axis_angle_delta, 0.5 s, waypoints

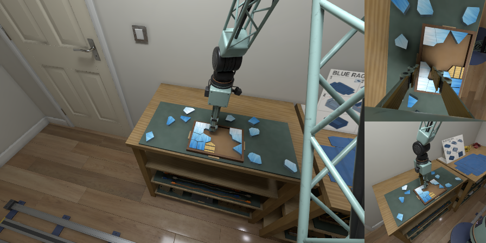R 635 215 64, 0 0 -100, -100 -1 0, 46. Camera 57 230 674, 66 17 -73, 25 -97 0

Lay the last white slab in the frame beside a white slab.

position: 2.7 3.8 2.3; rotation: 0.00 0.00 -1.00 30.9; gripper: 6.3
